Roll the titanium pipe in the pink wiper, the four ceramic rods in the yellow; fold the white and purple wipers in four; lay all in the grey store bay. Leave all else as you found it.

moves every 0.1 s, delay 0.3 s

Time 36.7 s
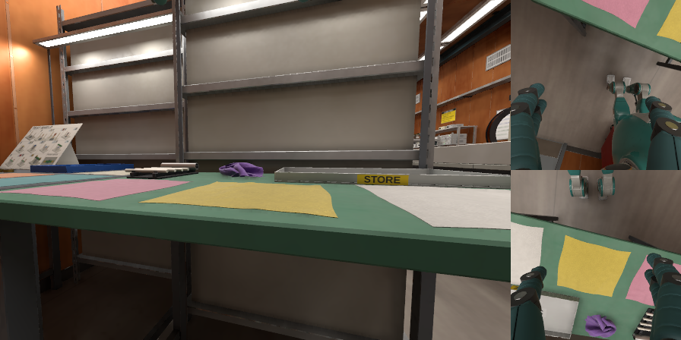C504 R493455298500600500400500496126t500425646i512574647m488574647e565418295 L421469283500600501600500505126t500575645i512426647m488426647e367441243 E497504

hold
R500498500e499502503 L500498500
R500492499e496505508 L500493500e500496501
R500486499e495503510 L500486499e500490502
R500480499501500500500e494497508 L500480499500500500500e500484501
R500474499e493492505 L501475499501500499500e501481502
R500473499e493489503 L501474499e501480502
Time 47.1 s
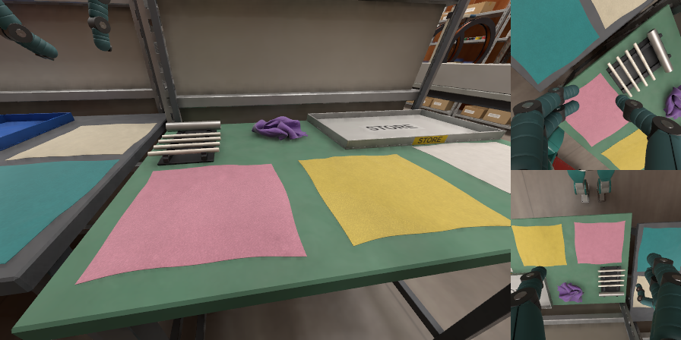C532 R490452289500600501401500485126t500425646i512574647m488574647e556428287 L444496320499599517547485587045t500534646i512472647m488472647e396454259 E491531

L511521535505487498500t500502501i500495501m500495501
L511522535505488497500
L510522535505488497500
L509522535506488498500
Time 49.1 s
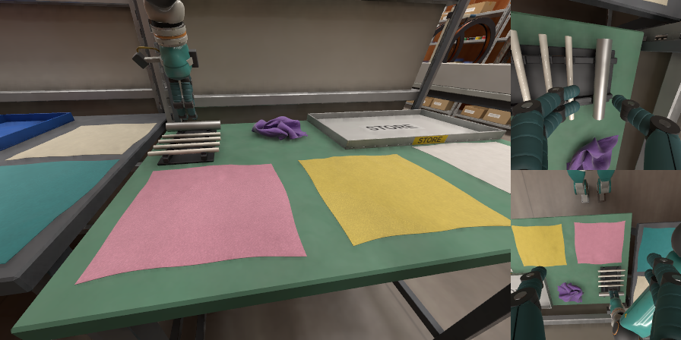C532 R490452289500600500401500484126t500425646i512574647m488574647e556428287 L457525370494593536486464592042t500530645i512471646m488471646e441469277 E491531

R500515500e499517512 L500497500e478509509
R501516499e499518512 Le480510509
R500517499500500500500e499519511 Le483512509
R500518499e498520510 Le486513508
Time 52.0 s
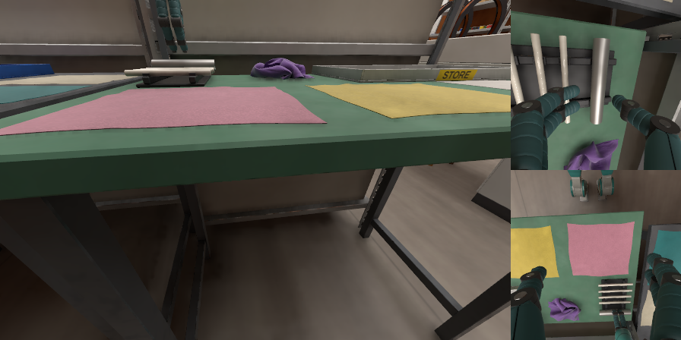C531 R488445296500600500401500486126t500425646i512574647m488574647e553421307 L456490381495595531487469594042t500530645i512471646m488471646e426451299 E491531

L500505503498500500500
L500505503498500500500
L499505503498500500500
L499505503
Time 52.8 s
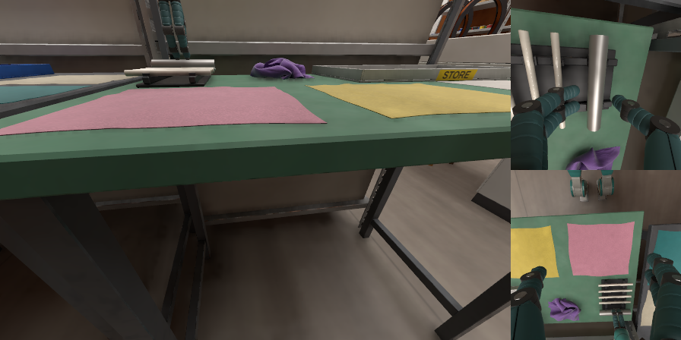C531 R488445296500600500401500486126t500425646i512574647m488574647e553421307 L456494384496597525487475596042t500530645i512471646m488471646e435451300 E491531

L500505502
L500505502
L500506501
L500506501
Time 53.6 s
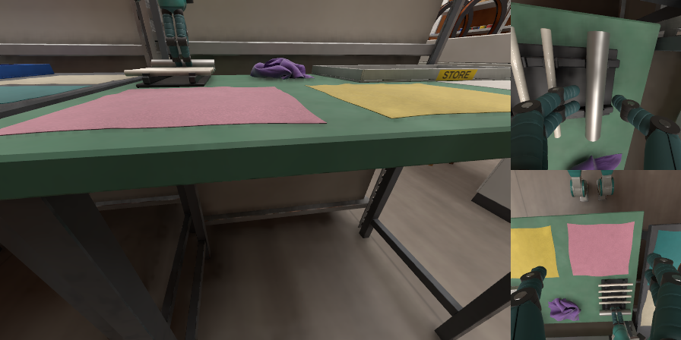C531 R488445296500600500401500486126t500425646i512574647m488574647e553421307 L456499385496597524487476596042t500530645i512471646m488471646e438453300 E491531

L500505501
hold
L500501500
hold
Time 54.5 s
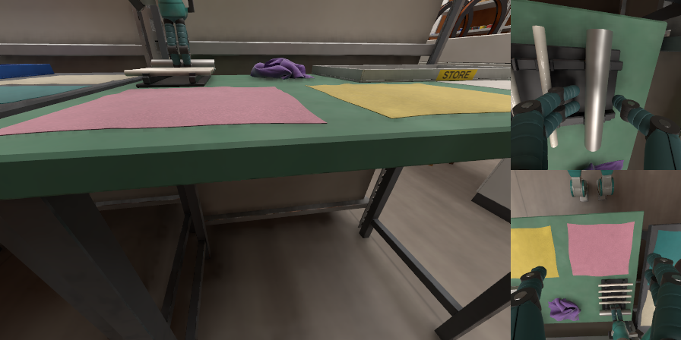C531 R488445296500600500401500486126t500425646i512574647m488574647e553421307 L456502386496597524487476596042t500530645i512471646m488471646e438455301 E491531

Lt500495500i500504500m500504500
Li500504500m500504500
Lt500495500i500504500m500504500
Lt500496500i500504500m500504500
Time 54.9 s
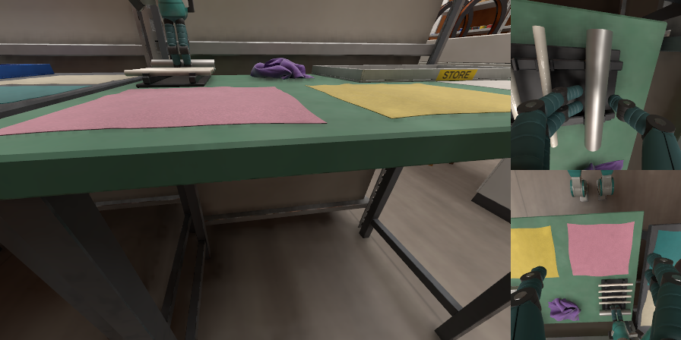C531 R488445296500600500401500486126t500425646i512574647m488574647e553421307 L456502386496597524487476596030t500524645i512476646m488476646e438455301 E491531

Lt500496500i500504500m500504500
Lt500501500i500501500m500499500
Lt500496498i500502499m500502499
Lt500491496i500506498m500506498
Lt500486495i500509497m500510497
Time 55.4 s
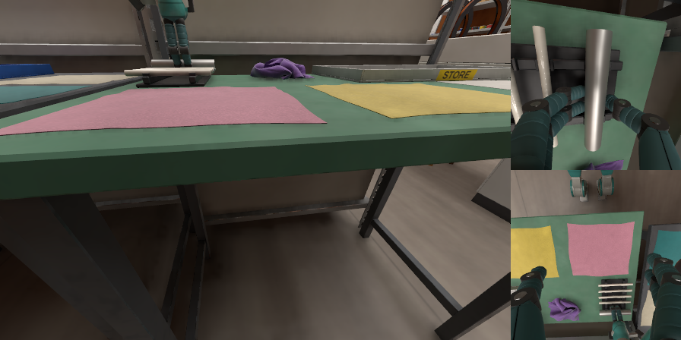C531 R488445296500600500401500486126t500425646i512574647m488574647e553421307 L456502386496597524487476596022t500519646i512481647m488480647e438455301 E491531

Lt500488496
Li500509497
hold
hold
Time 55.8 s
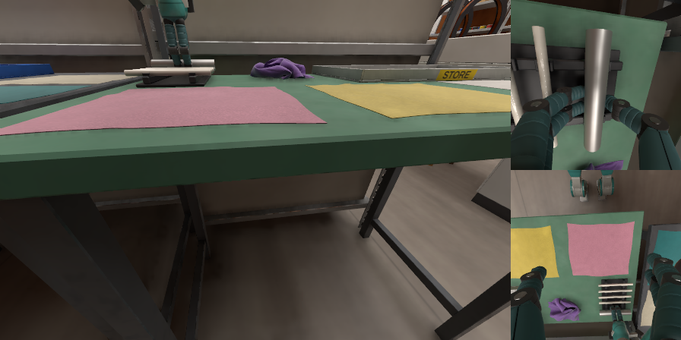C531 R488445296500600500401500486126t500425646i512574647m488574647e553421307 L456502386496597524487476596019t500517645i512481646m488481646e438455301 E491531

L500496499
L500493499
L500489499
L501487499
L500486498
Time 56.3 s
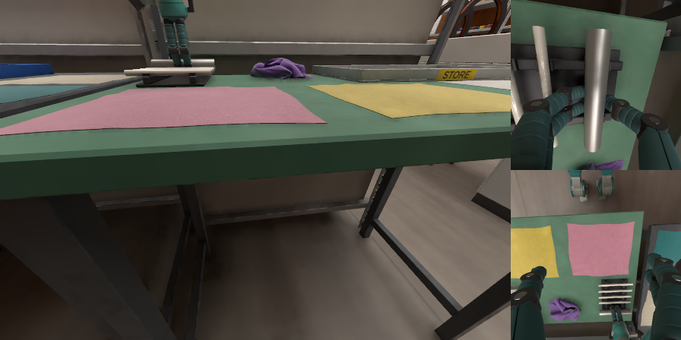C531 R488445296500600500401500486126t500425646i512574647m488574647e553421307 L456502386496597524487476596019t500517645i512481646m488481646e438455301 E491531

L500487498
L500489499
L501493499
L501497500499500500500
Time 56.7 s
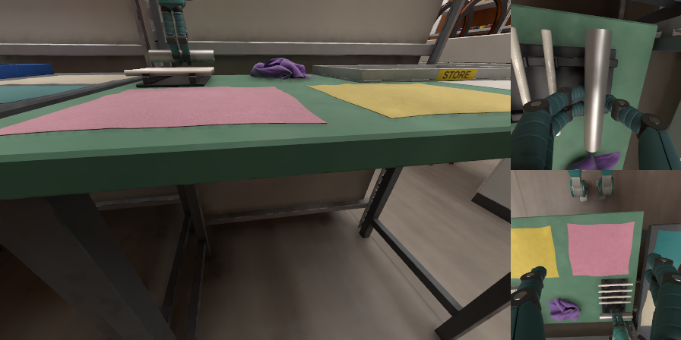C531 R488445296500600500401500486126t500425646i512574647m488574647e553421307 L456497385496597524487476596019t500517645i512481646m488481646e438452300 E491531

L500498500
hold
hold
R506500501t500504500i500496500m500496500 L502499493
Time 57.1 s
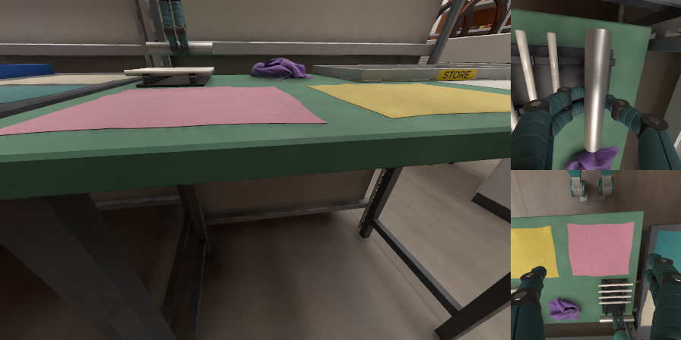C531 R488445296500600500401500486126t500425646i512574647m488574647e553421307 L456493385496597523486476596019t500517645i512481646m488481646e440450300 E491531

R512500502t500512500i500488500m500488500e515497499 L504497485499500500500
R518501502e523492496 L505496477498500499500
R522502502t500510499i500490499m500490499e528491495 L507495471497500499500
R524503503t500507499i500490499m500490499e530493494 L508495468497500500500
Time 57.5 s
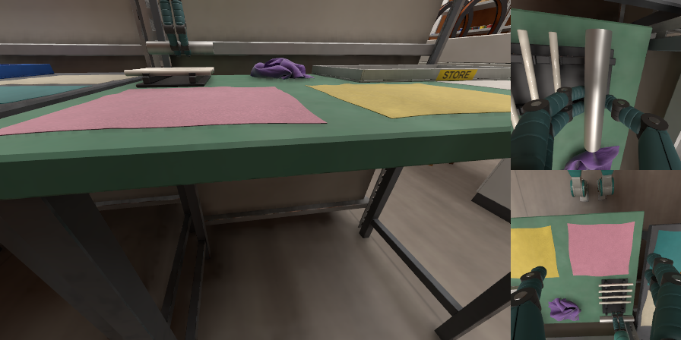C531 R489445297500600500401500486126t500426646i512573647m488573647e554421308 L456493384496597523486476596019t500517645i512481646m488481646e437450300 E491531

R525504503t500506500i500489500m500489500e530493493 L509496468496500500500
R524505503t500506500i500488500m500488500e530494492 L509499469496500499500
R523505502501500500500t500506500i500487500m500487500e529494490 L509497470497501499500
R523507502t500507500i500488500m500488500e529498491 L508500469496501500500
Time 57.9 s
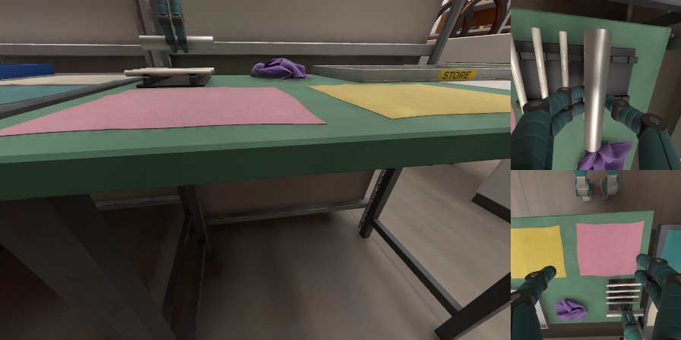C531 R499446298500600500401500486099t500441645i512556646m488556646e569418305 L460491370497598520486480597019t500517645i512481646m488481646e422452298 E491531

R523508502t500508500i500488500m500488500e526501493 L509499469497500500500
R523509501t500509500i500488500m500488500 L510499469497500499500
R522511501t500509500i500489500m500489500 L509501469497500499500e488497495
R521512501t500509500i500495500m500495500 L510501469497501500500e490492495
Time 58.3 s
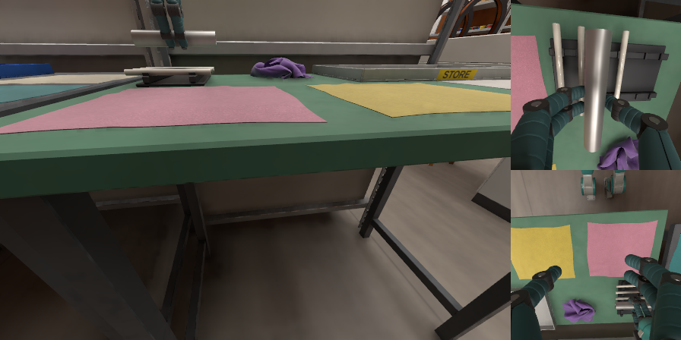C531 R509448297500600501401500487080t500447645i512544646m488544646e579416299 L463491356497599516487484598019t500517645i512481646m488481646e417452295 E491531

R520513500t500509500i500495500m500495500 L510501469497501500500e492495496
R519515500t500512500 L511501469496500499500e495500498
R518516499t500503500i500497500m500497500 L510502470496500499500e495495497
R515518498t500512498i500489498m500489498 L510503470497500500500e495489496
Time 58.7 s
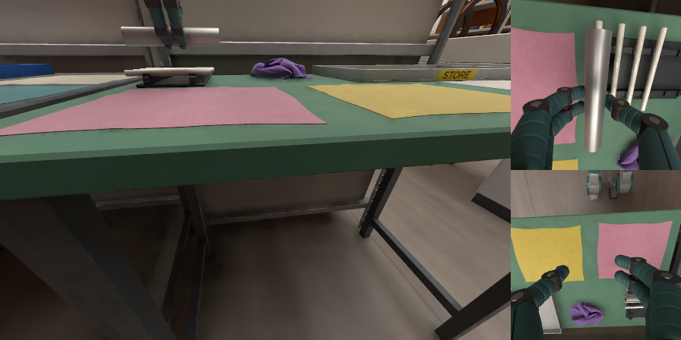C531 R518453299500600501401500486057t500457646i512532647m488532647e589419299 L467492344498599512487487598019t500517645i512481646m488481646e411451294 E491531

R513520498t500502500i500499500m500499500 L511503470497500500500
R511522497t500512498i500493499m500493499 L511504470497501500500
R510522496t500500501i500505501m500505501 L511504470497501500500
R508522495 L511504470497500499500
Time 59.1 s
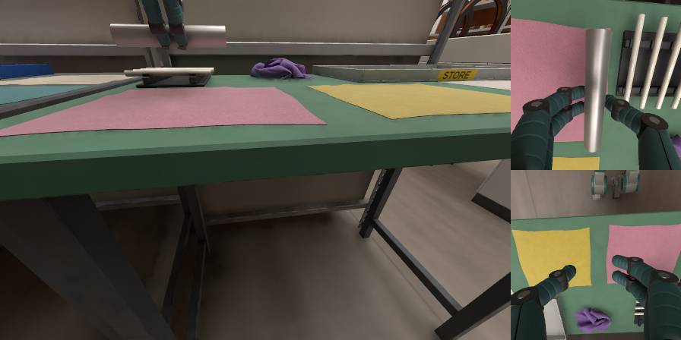C531 R526461298500600501401500486039t500469645i512525646m488525646e599425296 L472493329499600508487492599019t500517645i512481646m488481646e408449292 E491531

R506523495 L512505470497500499500
R505523495 L511506471497500500500
R504522495 L511507472497501500500
R503518496 L509506477
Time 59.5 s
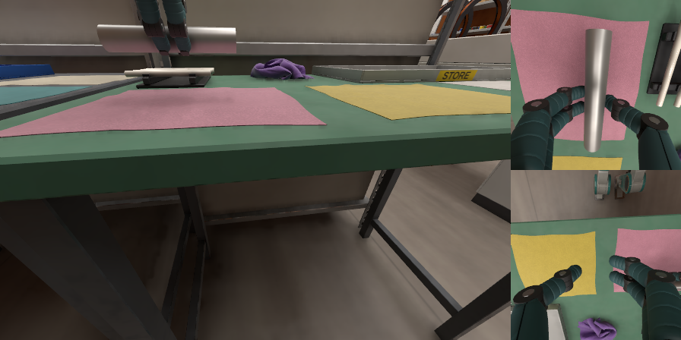C531 R530470297500600501401500486038t500472645i512526646m488526646e603428295 L477495317499600504488496599019t500517645i512481646m488481646e408450292 E491531

R501512497 L506504485498500500500
R500506498 L503502492
hold
hold
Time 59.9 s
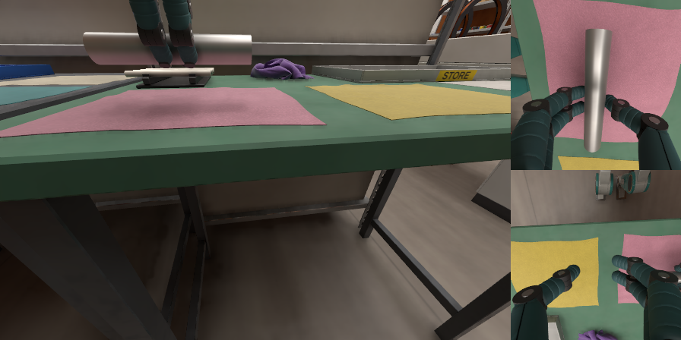C531 R532479295500600501401500486041t500470646i512529647m488529647e606432295 L481498305500600501488499599019t500517645i512481646m488481646e409451293 E491531

hold
R500500500
R500501500e501496498 Le499497499
Re501493497 L500501500e499494498
Re501492498 Le499493498
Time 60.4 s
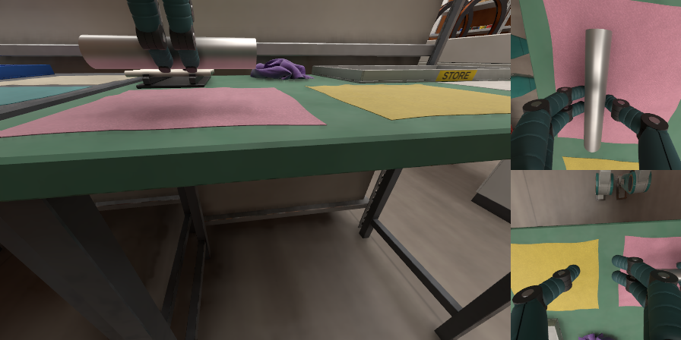C531 R532481294500600501401500486041t500470646i512529647m488529647e606432295 L482499303500600499488501599019t500517645i512481646m488481646e410451294 E491531

R500501500e501491499 L500501500e499493497
Re501489498 Le499491496
R500502500e501487498 Le499490495
Re501486497 L500502500e500489494
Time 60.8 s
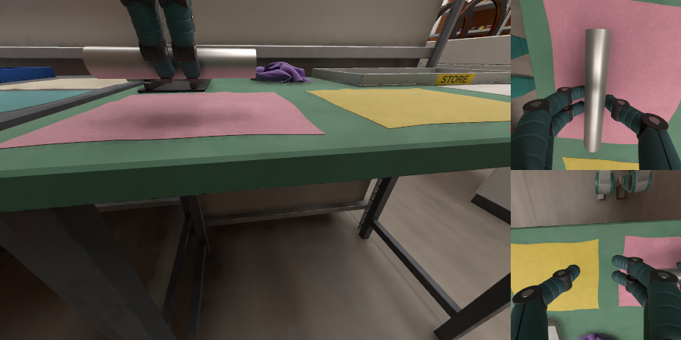C531 R532483294500600501401500486041t500470646i512529647m488529647e606432294 L482501303500600499488501599019t500517645i512481646m488481646e410451293 E491531

Re501484496 Le500486493
R500502500499500500500e500484496 Le500486492
Re499483495 Le501485491
Re499482494 Le502484490
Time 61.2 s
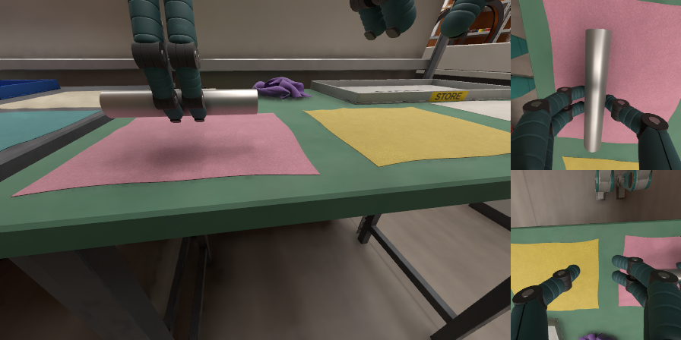C531 R530495292500600501401500486041t500470646i512529647m488529647e605438291 L481512300500600499488501599019t500517645i512481646m488481646e409458288 E491531

Re499483493 Le502485489
R500500499e499484492 Le503485488
Re498486492 Le504486488
R500500500e498488492 L500500500e504487489
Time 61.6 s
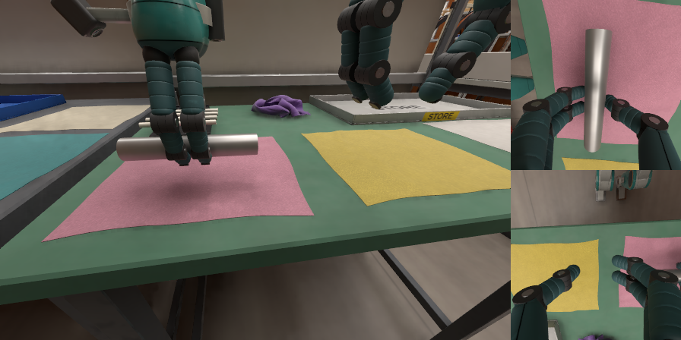C531 R530505292500600500401500485041t500470646i512529647m488529647e605440289 L480522300500600499488501599019t500517645i512481646m488481646e409462283 E491531

R501500500e498490492 Le503489490
R500499500e499491493 L500499500e503492492
R500499500e499494495 L500498500e502494494
R500499500501500500500e500497497 L500498500501500500500e501496496
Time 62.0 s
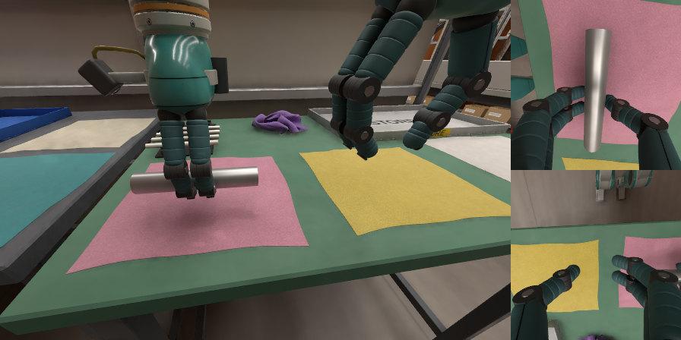C532 R533515295500600500401500486041t500470646i512529647m488529647e606444289 L483533303500600499488501599019t500517645i512481646m488481646e414466282 E491531

hold
hold
hold
hold
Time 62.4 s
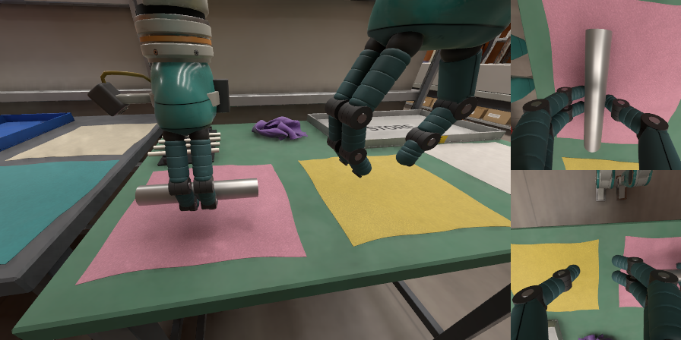C532 R533518288500600500401500485041t500470646i512529647m488529647e606445280 L483536296500600499487500599019t500517645i512481646m488481646e415466271 E491531

hold
L500505500
L500512500
L501514500500499499500t500490496i500510496
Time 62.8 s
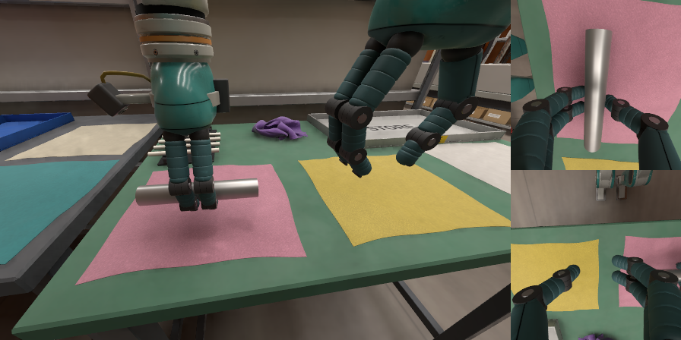C532 R533518288500600500401500485041t500470646i512529647m488529647e606445280 L483536296500600500487500599019t500517645i512481646m488481646e415466271 E491531

L500512501
L500508500
hold
hold
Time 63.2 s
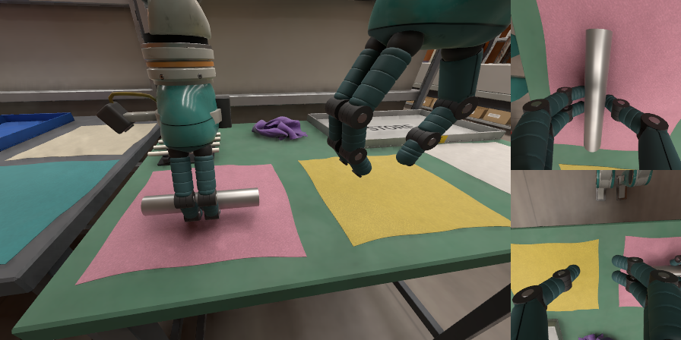C532 R533518288500600501401500485041t500470646i512529647m488529647e606445280 L484541296501600500486501599019t500517645i512482646m488481646e416469271 E491531

hold
hold
hold
L499498501
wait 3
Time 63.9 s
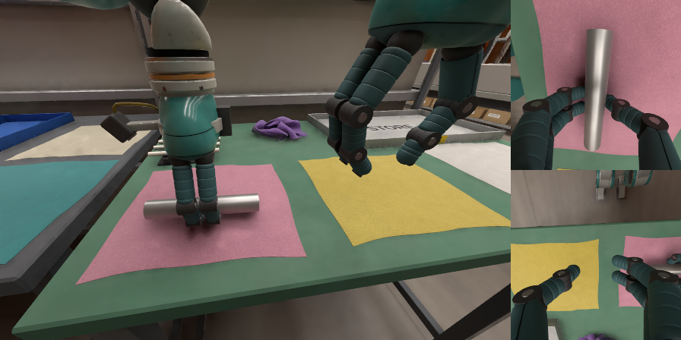C532 R533518288500600501401500485041t500470646i512529647m488529647e606445280 L484542296501600500486501599019t500517645i512482646m488481646e416470271 E491531

hold
L500500500
L500501500
L501502500
L501502500
L500502500
L500502500
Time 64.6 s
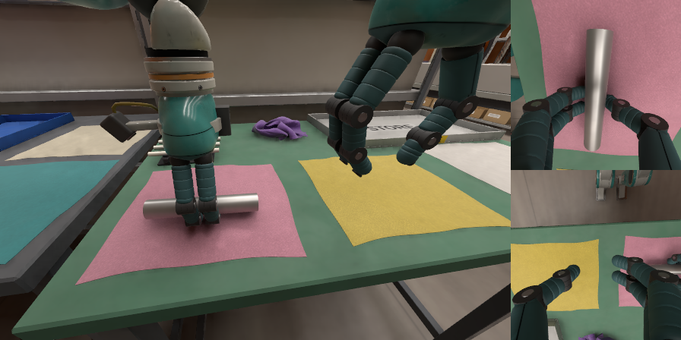C532 R533518288500600501401500485041t500470646i512529647m488529647e606445280 L483543296501600500486500599019t500517645i512482646m488481646e416470271 E491531

L500502500
L500502500
hold
L500501500
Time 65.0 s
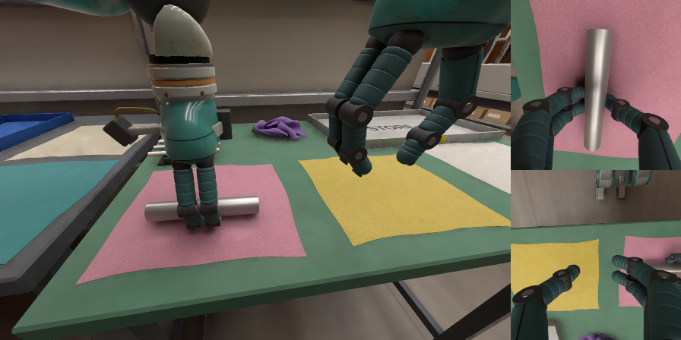C532 R533518288500600501401500485041t500470646i512529647m488529647e606445280 L484544296501600500486500599019t500517645i512482646m488481646e416471271 E491531

L500502500t500488496i500508498
L500500500
hold
hold
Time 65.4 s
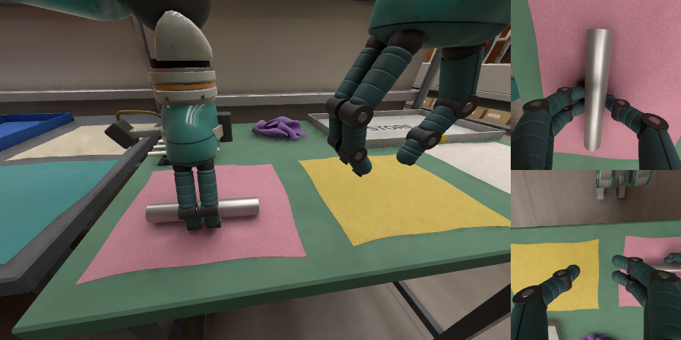C532 R533518288500600501401500485041t500470646i512529647m488529647e606445280 L484544296501600500486500599019t500517645i512482646m488481646e416472271 E491531

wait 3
Li500509497m500509497
Lt500491497i500507498m500507498
L500500499t500500499i500500499m500500499
Lt500509500i500493500m500493500
Lt500512500i500491500m500491500
Lt500512501i500491501m500491501
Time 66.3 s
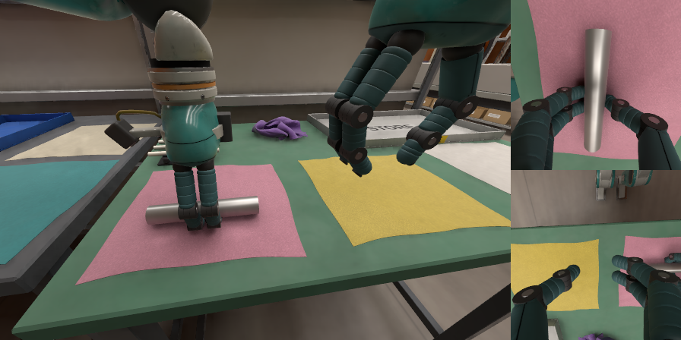C532 R533518288500600501401500485041t500470646i512529647m488529647e606445280 L484544296501600500486500599019t500517645i512481646m488481646e416472271 E491531

Lt500510501i500496501m500495501
Lm500499500
Lt500505501
hold
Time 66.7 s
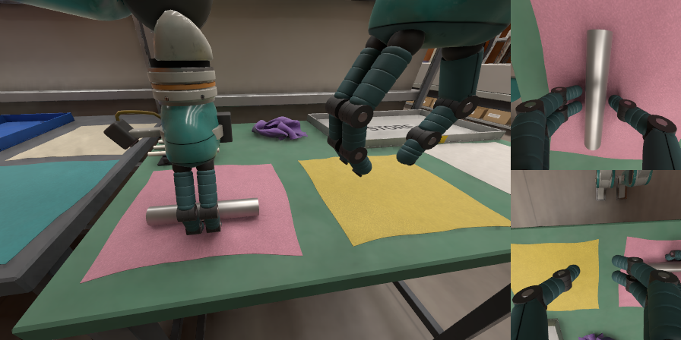C532 R533518288500600501401500485041t500470646i512529647m488529647e606445280 L484544296501600500486500599036t500527645i512473646m488473646e416472271 E491531

hold
Lt500501500
L500500501
R498502500 L500495500
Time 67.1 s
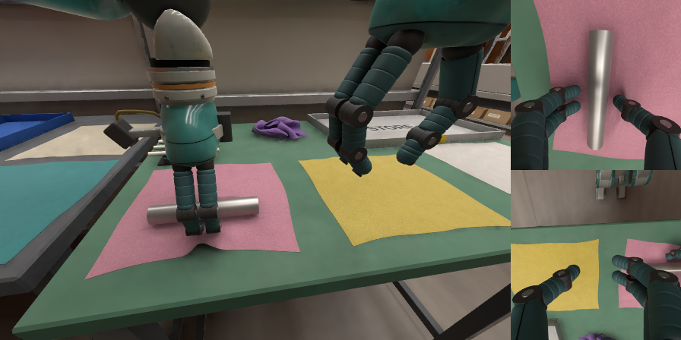C532 R533518288500600501401500485041t500470646i512529647m488529647e606445280 L484544296501600500486500599042t500532646i512472647m488472646e416472271 E491531

R495503499 L500489500t500499500
R492505499 L499482500501500501500t500497499i500503499m500502500
R491506499 L499480499501501501500t500493498i500506498m500504499
R491507498 L499484498500506500500t500498500i500499500m500499500
R491507498 L497490498499511500500
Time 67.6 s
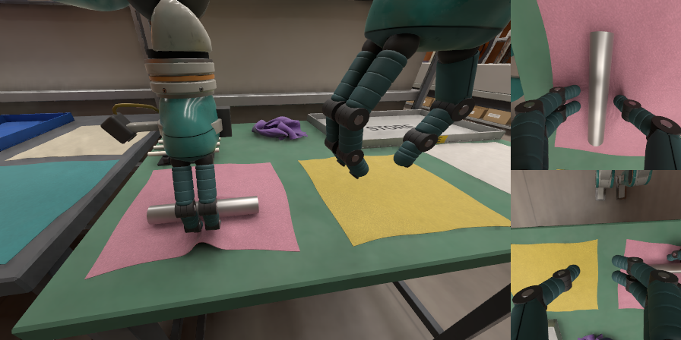C532 R532519288500600501401500485041t500470646i512529647m488529647e605445281 L484542296501600500486500599043t500532646i512472647m488472646e416470271 E491531

R491506499 L495495497500514500500i500497501
R491506499 L493498495500516500500
R491507499 L490499494500517500500
R491507498499500500500 L488500493500517500500
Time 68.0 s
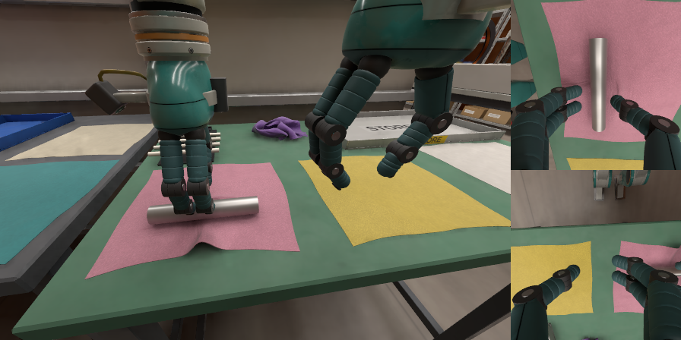C532 R528522287500600501401500485041t500470646i512529647m488529647e600447285 L482535295500600500497500600039t500529645i512473647m488473646e414466270 E491531

R492507498 L488500493500517500500
R492507499 L487500492500517500500
R492507499 L487499492500516500500
R491508498 L488500492499517500500
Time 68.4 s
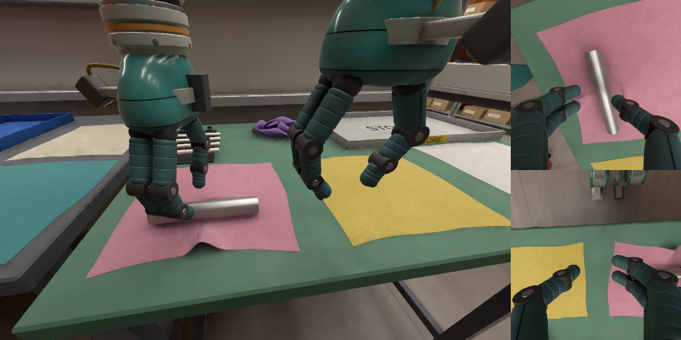C532 R525525286500600500401500485041t500470646i512529647m488529647e597449287 L479534293500600501519499598040t500529645i512472647m488472646e410465268 E491531

R491508498 L489500492499517500500
R491507499 L489500492500517500500
R492507499 L491500493500517500500
R492507498 L493501493500516500500
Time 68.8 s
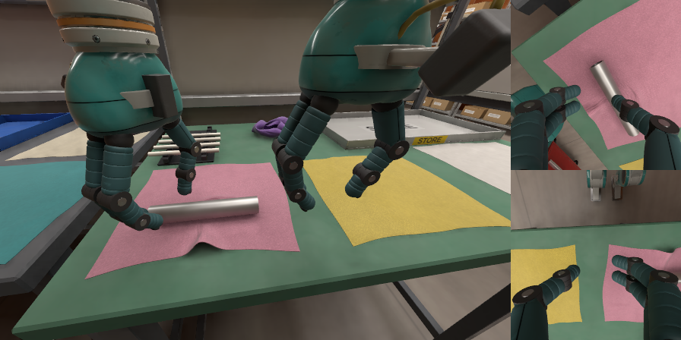C532 R520528286500600500401500485041t500470646i512529647m488529647e592452289 L473534288500600500547500588040t500529645i512472647m488472646e404465265 E491531

R492507498 L494502493500516500500
R492508498 L493502493500517500500e493496495
R492508498500501500500 L493503493500517500500
R492507498 L494503493500517500500
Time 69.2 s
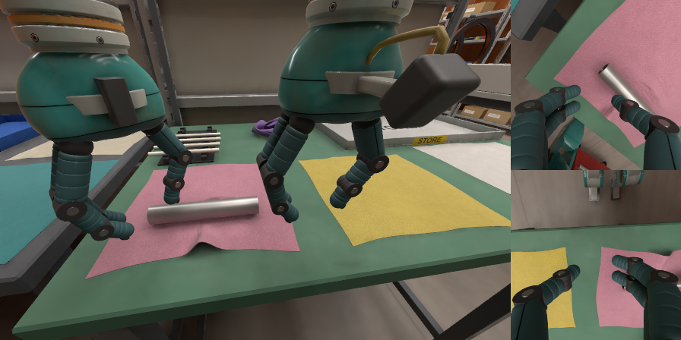C532 R517531285500600500401500485041t500470646i512529647m488529647e589454291 L470535285500600500565500576040t500529645i512472647m488472646e401464263 E491531

R492508499 L495505493499517500500
R492508499 L495506493500517500500
R492508499 L495506493500516500500
R492508498 L495506493500516500500
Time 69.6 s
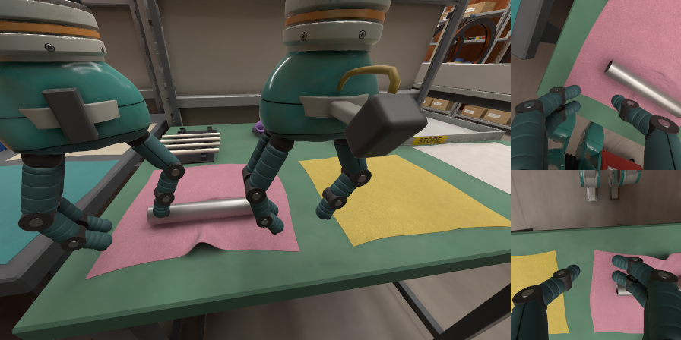C532 R514534284501600500401501486041t500470646i512529647m488529647e585456292 L467536282500600501583500556040t500529645i512472647m488472646e398464261 E491531

R492508498 L496506493500517500500
R493507498e492502502 L497506493500516500500
R495506499e494500501 L497505494500513500500
R496504499 L498504496500509500500
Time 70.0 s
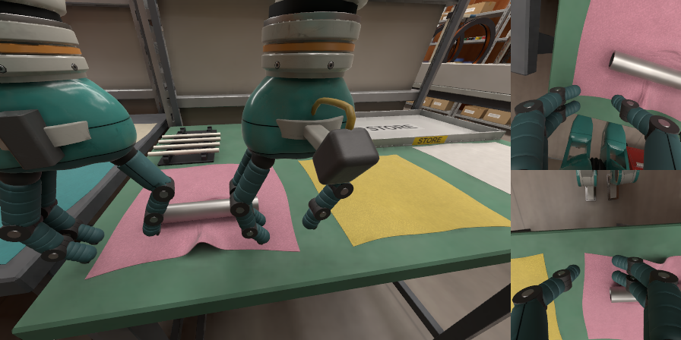C532 R510538284501600500401501486041t500470646i512529647m488529647e580459294 L464539279499600501595500531040t500529645i512472647m488472646e395465259 E491531

hold
R500501500500501500500
hold
hold
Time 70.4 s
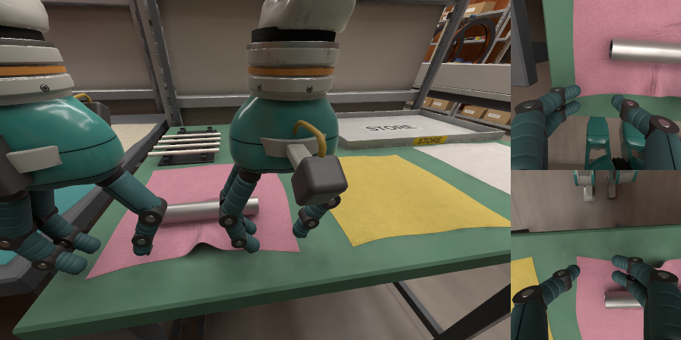C532 R508541283501600500401500486041t500470646i512529647m488529647e578460294 L463541277499600501599500515040t500529645i512472647m488472646e395466258 E491531

hold
hold
L500501500
hold
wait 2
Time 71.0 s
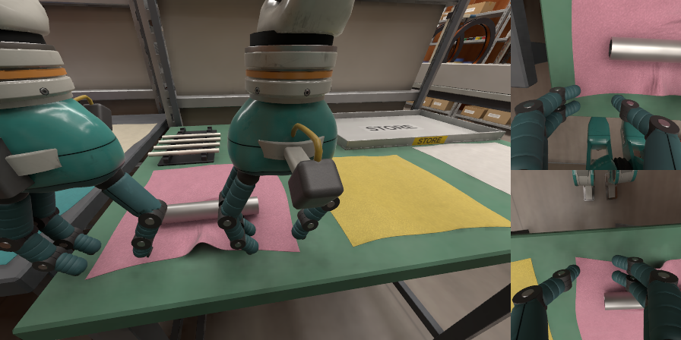C532 R508541283501600500401500486041t500470646i512529647m488529647e578460294 L463541277499600501599500514040t500529645i512472647m488472646e395466258 E491531

R499502503 L501503501
R498505505 L501506503
R498508506 L501507505
R498507506 L501506505
L500504503
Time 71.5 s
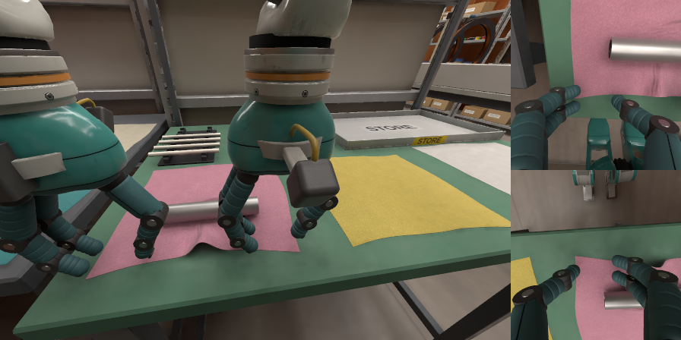C532 R507542284501600500401501487041t500470646i512529647m488529647e578460294 L464542277499600501599500514040t500529645i512472647m488472646e395466258 E491531

hold
hold
hold
R500502500 L500501500
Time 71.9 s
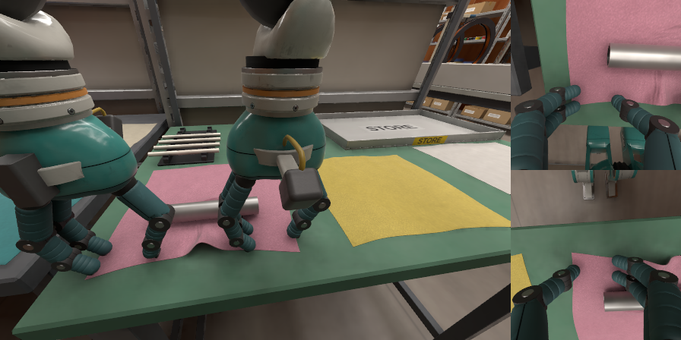C532 R507544286501600500401501486041t500470646i512529647m488529647e577462294 L464544279499600501599500514040t500529645i512472647m488472646e396468259 E491531

L500502500
R500503500 L500503500
R500503500 L500503500
R500503500
R500503500500500500500 Li500499500
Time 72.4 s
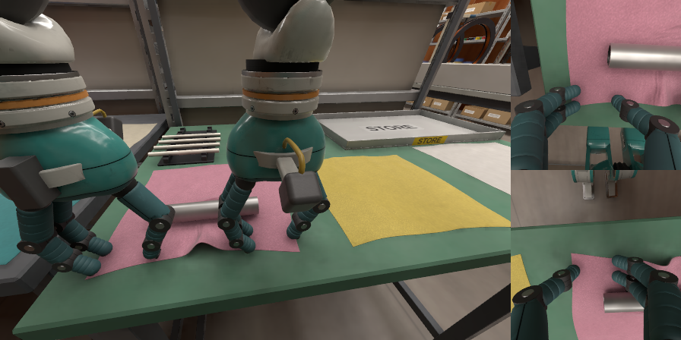C532 R507544286500600500401500486041t500470646i512529647m488529647e577462294 L464544279499600501599500514040t500529645i512472647m488472646e396468259 E491531

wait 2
Ri500502501
Rm500502501 Lm500501500
R501502500t500499500 Lt500501501
Ri500503501 Lm500501501
Rm500502500
hold
Rt500504500i500497500m500496500 Lt500496500i500504500m500505500
